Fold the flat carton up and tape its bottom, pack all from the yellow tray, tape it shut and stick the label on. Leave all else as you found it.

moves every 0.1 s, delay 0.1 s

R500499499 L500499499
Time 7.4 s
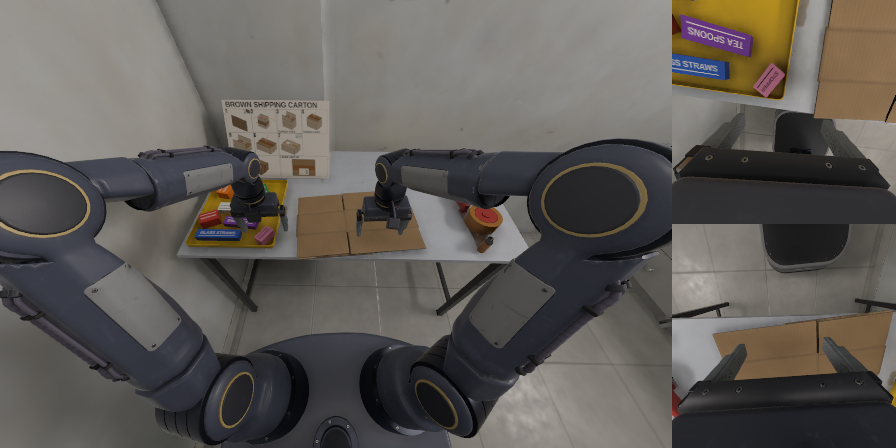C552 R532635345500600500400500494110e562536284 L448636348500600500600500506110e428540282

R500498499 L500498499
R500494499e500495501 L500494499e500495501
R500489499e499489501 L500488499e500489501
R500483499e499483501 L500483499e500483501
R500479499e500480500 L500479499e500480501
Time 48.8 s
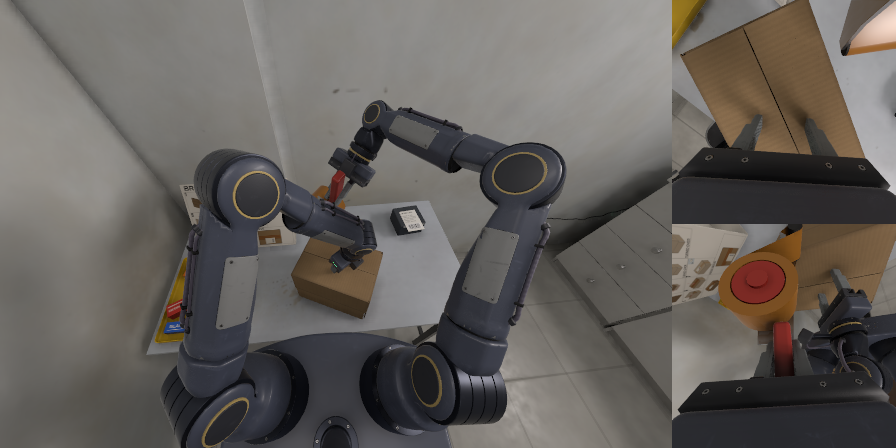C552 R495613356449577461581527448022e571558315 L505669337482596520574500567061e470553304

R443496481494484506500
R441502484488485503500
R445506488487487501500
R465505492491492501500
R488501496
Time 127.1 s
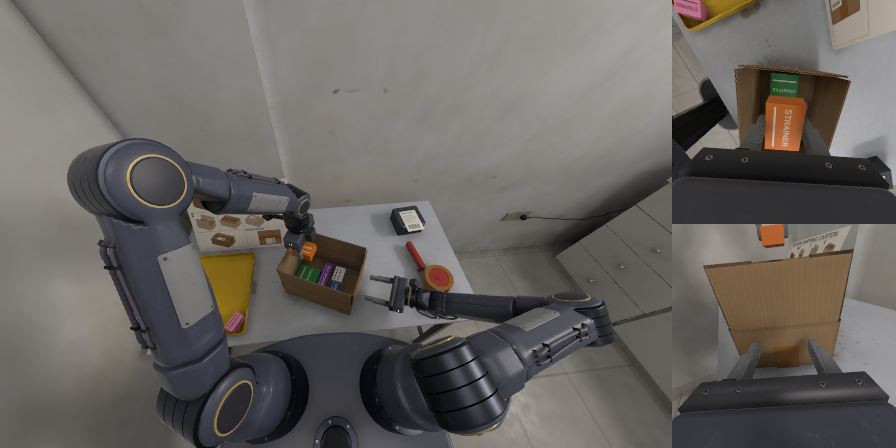C552 R529696329407521531531500595069e630626285 L474660345500600500531500595048e442547299

hold
hold
L498500499
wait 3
L499521499e503511514
L498543500e508521527
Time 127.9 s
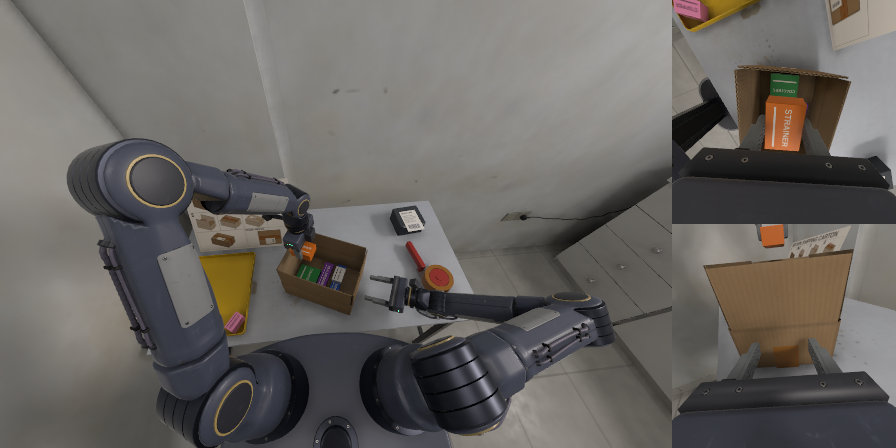C552 R529696329407521531531500595069e630626285 L474660345500600500531500595048e441547299

L498554500e513527532
L499552499e516528530
L499553498e517531530
L499551499e517533528
L499545499e515531523
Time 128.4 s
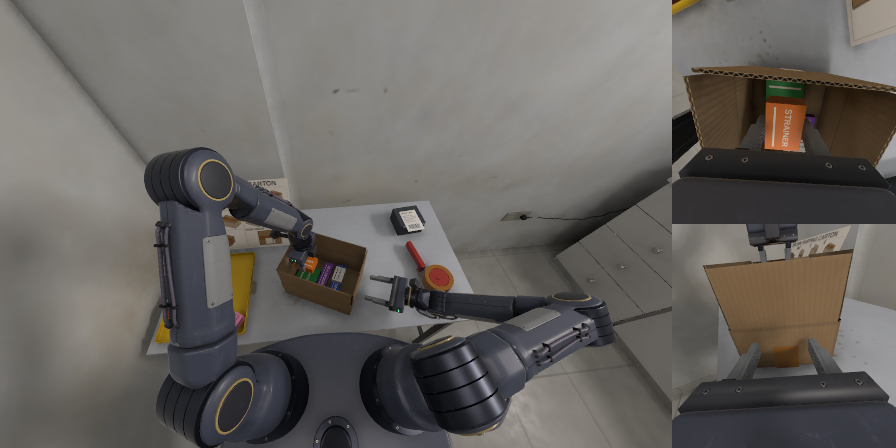C552 R529696329407521531531500595069e630626284 L474686345500600500531500595048e448560314

L499538499e513528519
L499530499e510523514
L499522499500500500514
L499512499
hold
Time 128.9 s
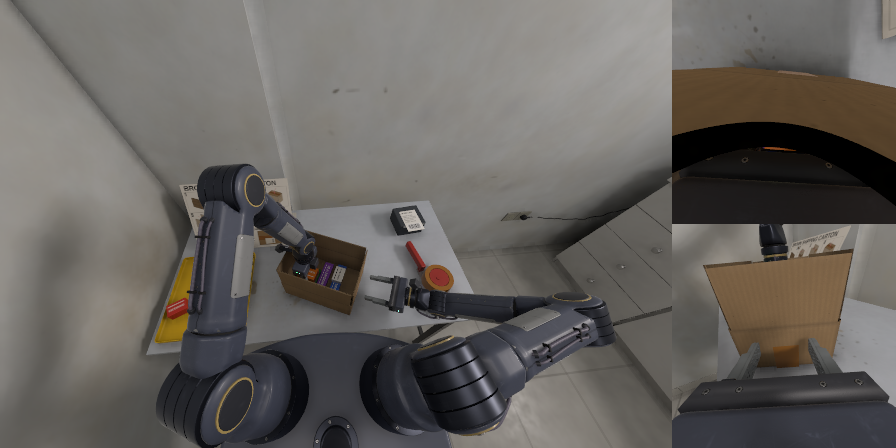C552 R529696329407521531531500595069e630626284 L473705345500600500531500595048e454574324

hold
L500499499
hold
hold
hold
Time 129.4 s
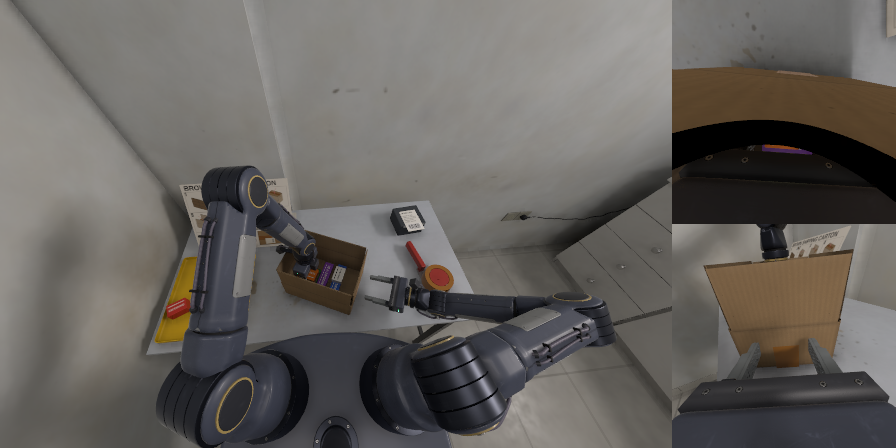C552 R529696329407521531531500595069e630626284 L474707345500600500531500595062e455575324

L499485499
L499469499
L499454499
L499448499
L499442500e479464471
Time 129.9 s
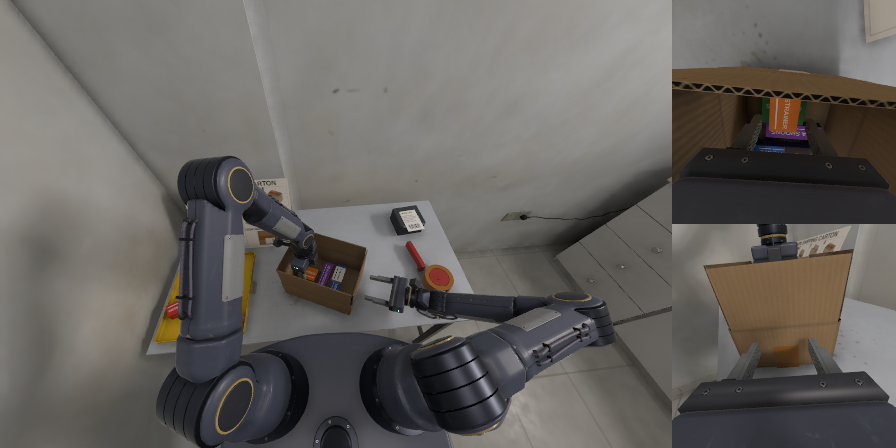C552 R529696329407521531531500595069e630626284 L473695345500600500531500595062e451566319

L498443499500501500500e479468470
L489450498499504501500e478474472
L478457497498509503500e476480474
L459469494496521505500
L443482491493532506503
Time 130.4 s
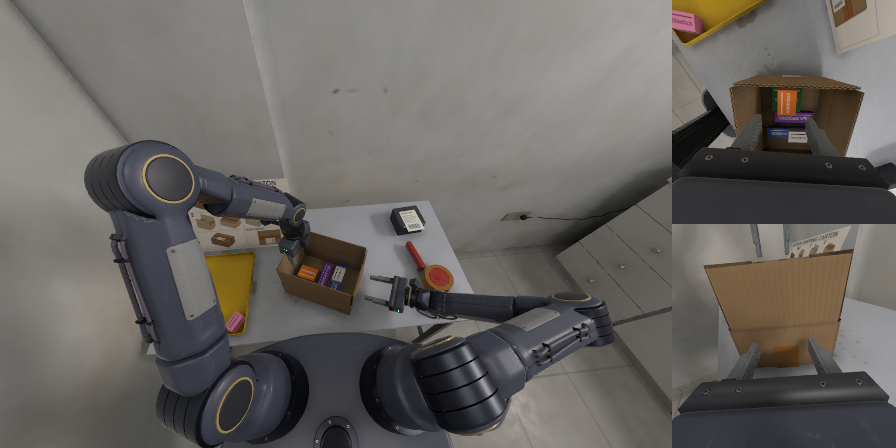C552 R529696329407521531531500595069e630626285 L469668345498600499537501593062e440550303

L435491488491537506500
L433494485491537505500
L435498482491536504500
L436502480490535503500
L436505478490534503500
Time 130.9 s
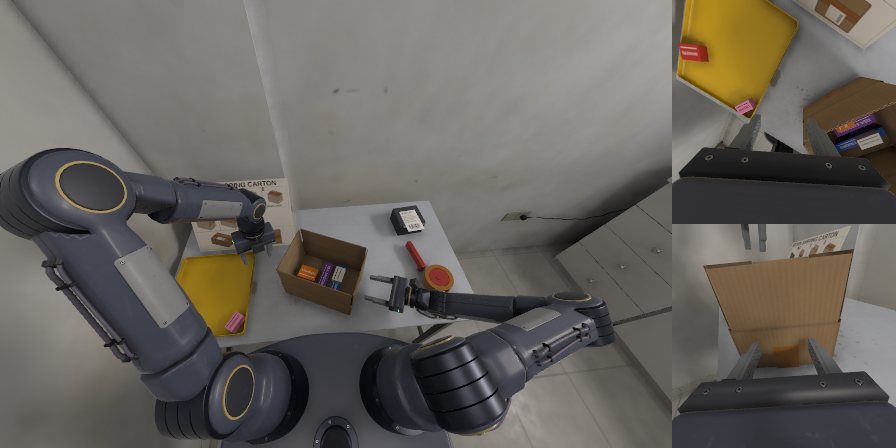C552 R530696329407521531531500595069e630626285 L434663337485598489587518546065e424548294

L436509478490533502500
L437512478489533501500
L437516478489533501503
L440519479489531500500e477512497
L441521480489530500500
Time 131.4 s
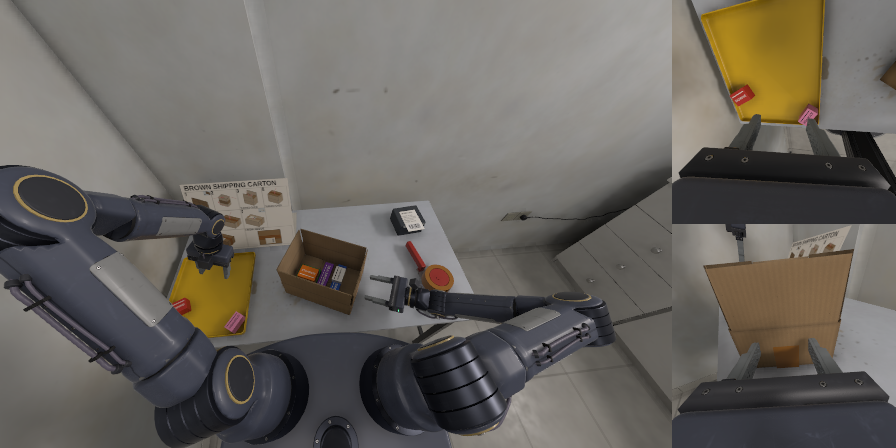C552 R530696329407521531531500595069e630626285 L401669325475595483596523485065e413550288

L441525480488529500500
L442528481488529500500
L445530484488528499500
L446532485488528499500
L447536486487527499500
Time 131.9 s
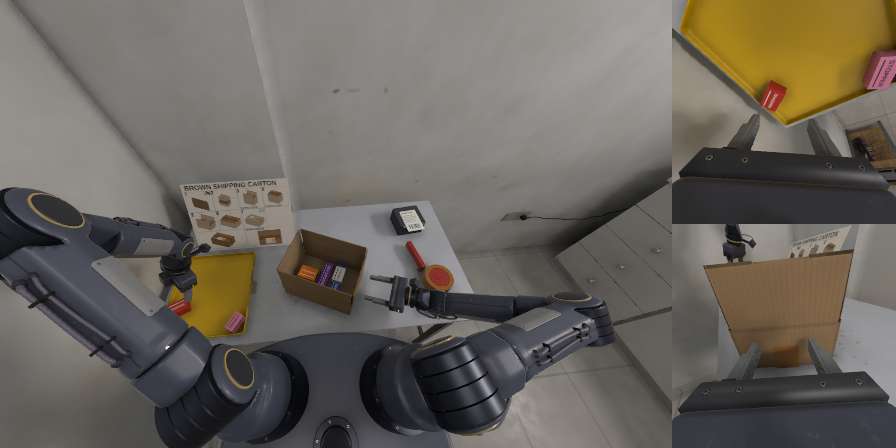C552 R530696329407521531531500595069e630626285 L371683315466591477575511434068e400560290

L452537488488524499500
L470525493492516500500
L490508498
hold
hold
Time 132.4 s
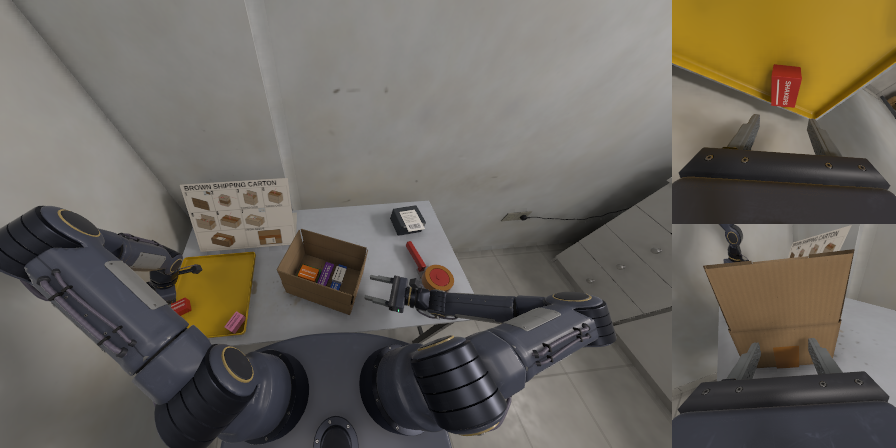C552 R530696329407521531531500595069e630626285 L355696311460588475553500415068e392573294

hold
hold
L501499500
L502500500
hold
hold
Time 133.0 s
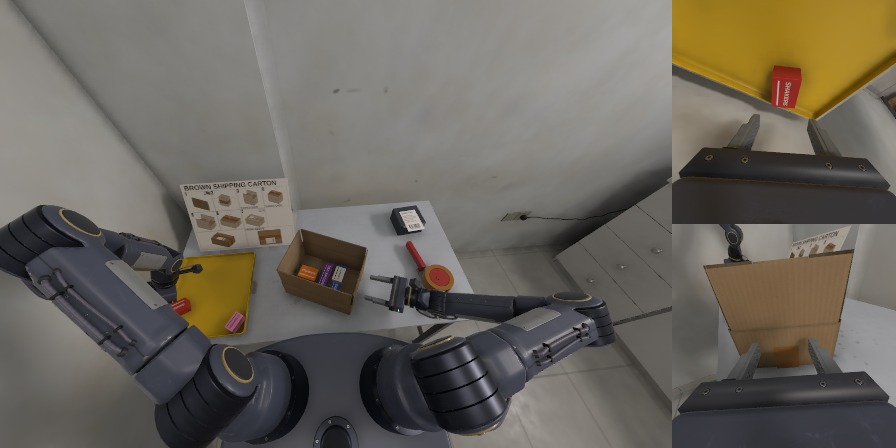C552 R530696329407521531531500595069e630626285 L355696311460588475553500415068e392573294

hold
L499518500500501500500
L499535500e492529514
L500539499500501500500e492532514
L500531499
L500517499
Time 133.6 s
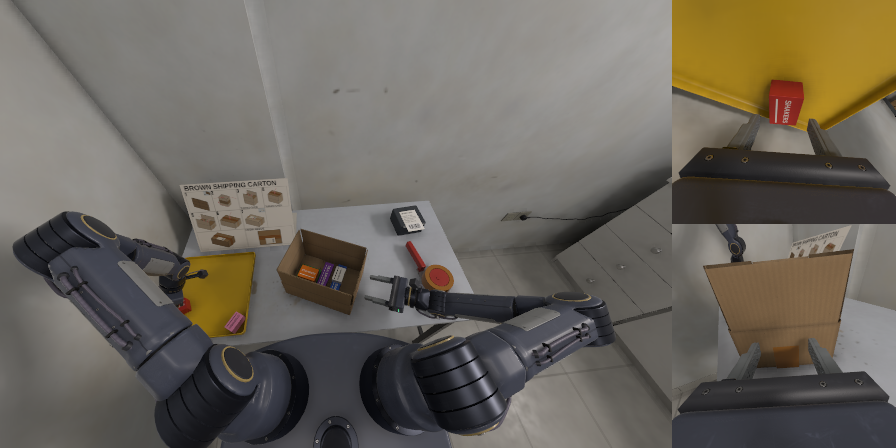C552 R530696329407521531531500595069e630626285 L355707311460588475552500415068e390583299

L501506500
hold
L500499499500500500495
hold
L500499499
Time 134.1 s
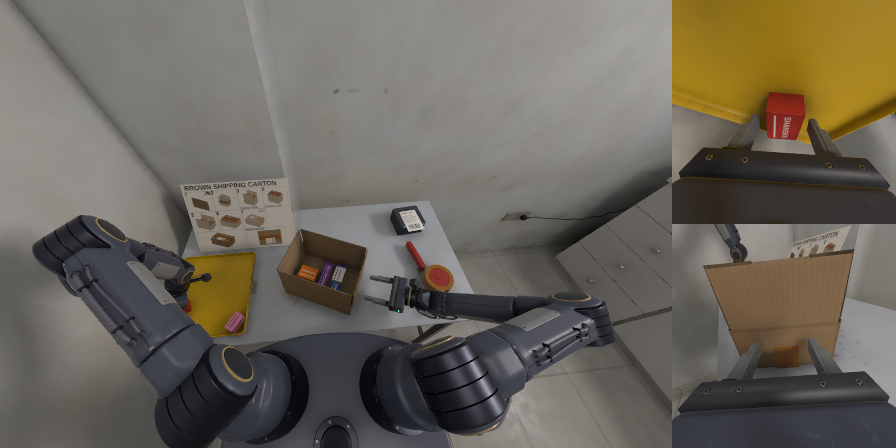C552 R530696329407521531531500595069e630626285 L355712311460588476552500414068e390587301

L501499499500500500495
L501499499500500500495
L500500499500500500495
L500500500501500500495
L500499500501500500495
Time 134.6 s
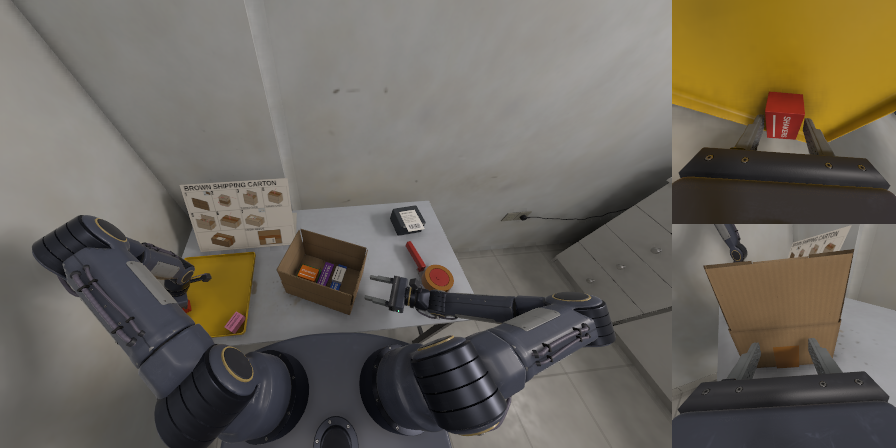C552 R530696329407521531531500595069e630626285 L355712311460588475552500415056e390587301

L500499499500500500495
L500499499500500500495
L500500499500500500495
L500499499500500500495
hold
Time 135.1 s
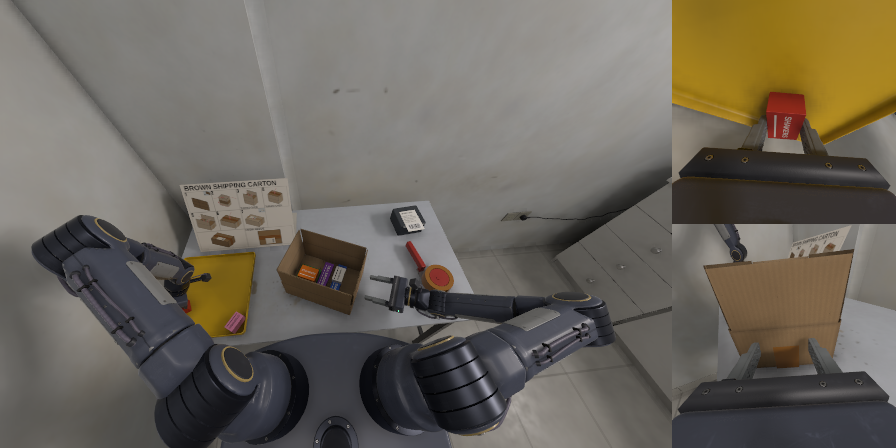C552 R530696329407521531531500595069e630626285 L355712311460588476552500415045e390587301

hold
L500499499500500500495
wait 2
L500476500
L504454500
L521448502501495500500
L540454504500490499500
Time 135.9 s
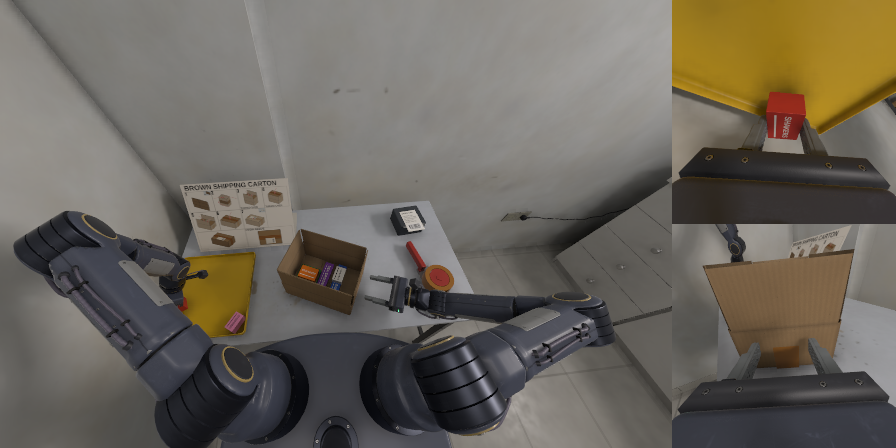C552 R530696329407521531531500595069e630626284 L355703311460588476552500414044e391579297

L552460506500488499500
L556463505500489499500
L558465504500490499500e520475494
L557468504500490500500e519479495
L559469505500490500500
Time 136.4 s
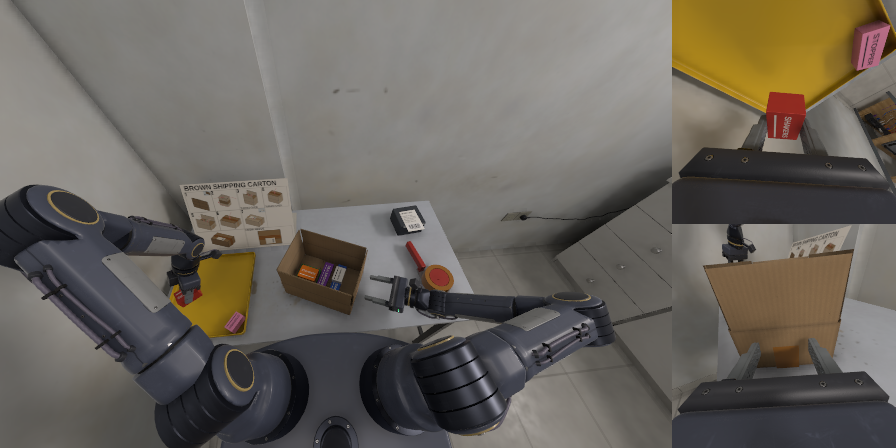C552 R530696329407521531531500595069e630626285 L380682315466589470566500425044e402561293

L560471504500490500500
L561473504500491500500
L561475503500491499500
L562477503500491499500
L562480503500491500500
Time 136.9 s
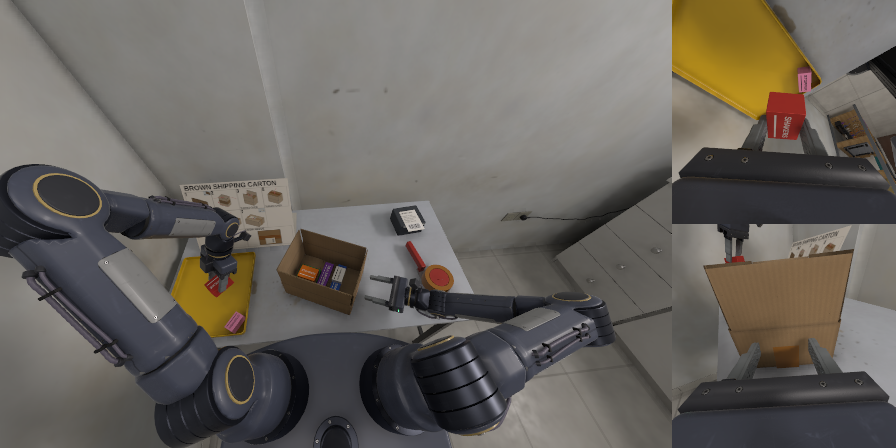C552 R530696329407521531531500595069e630626285 L409668317470589466577501436044e413552292

L564482503500491500500
L565485503499491500500
L566488503499491500500e522504518
L566490504500491500500e524506520
L564493503500491500500e527508521
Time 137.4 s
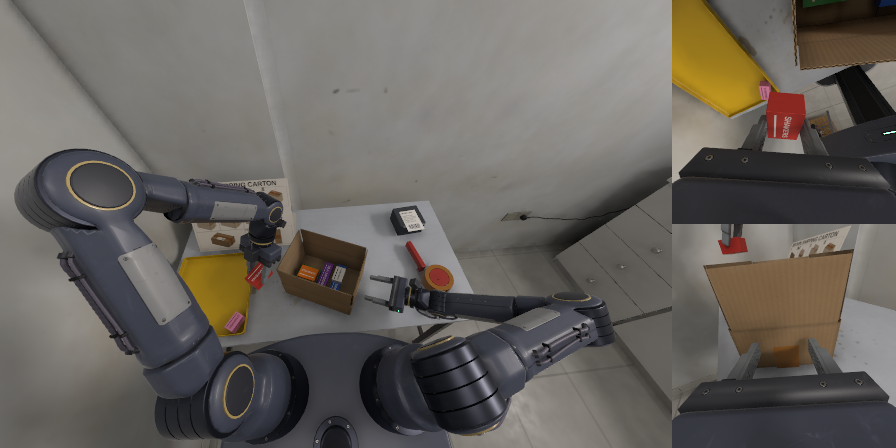C552 R529696329407521531531500595069e630626285 L446658320476589461587501451044e425551299

L567495504499491499500
L566499504499491499500
L565502505499492499500
L564505506500494499500
L561507506500496499500
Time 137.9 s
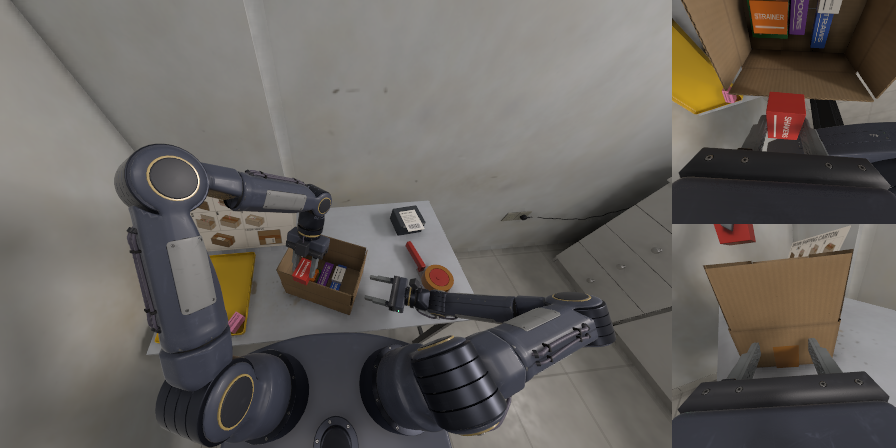C552 R529696329407521531531500595069e630626284 L480656323483588456594501465044e441556310

L537505504
L513502501500499499500
hold
hold
hold
